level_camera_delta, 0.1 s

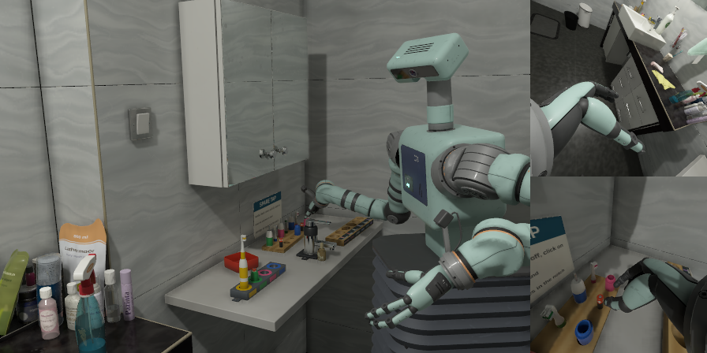R 166 556 1950, -53 80 28, 47 0 88, 12, tips 13 22 105, 13 57 106, 5 37 62. L 192 367 775, -66 37 66, 49 -45 74, 81, tips 13 10 103, 18 -89 104, 3 -89 105. Base. Camera 1401, 0 19 98, 100 3 0

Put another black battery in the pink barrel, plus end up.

R487518506499501500499t500500500i500500500m500500500 L500500500500500500500 B500500500
